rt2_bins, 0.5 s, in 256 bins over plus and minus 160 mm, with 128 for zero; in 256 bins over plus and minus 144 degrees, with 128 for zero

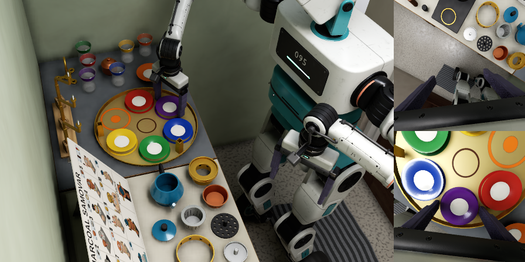R 348 -358 27, 0 0 -100, 28 -96 0, 107. L 300 240 258, 0 0 -100, 43 -90 0, 128. Base. Camera 957 722 1352, -36 -53 -76, -86 51 5

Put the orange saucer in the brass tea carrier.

0 128 128 145 128 128 128 42 128 128 128 128 128 128 0 128 128 128
